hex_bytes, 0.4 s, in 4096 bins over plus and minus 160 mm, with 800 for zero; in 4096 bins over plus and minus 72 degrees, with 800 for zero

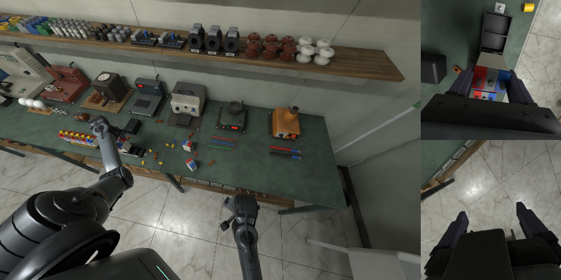R 116 727 46, 0 100 0, 80 0 -60, 94. L -571 788 439, 0 100 0, -20 0 -98, 60. Base. Camera 1793, 0 86 51, 100 0 0

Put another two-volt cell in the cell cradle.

8008008008008008000007E68058F780D7FD80177A800800800
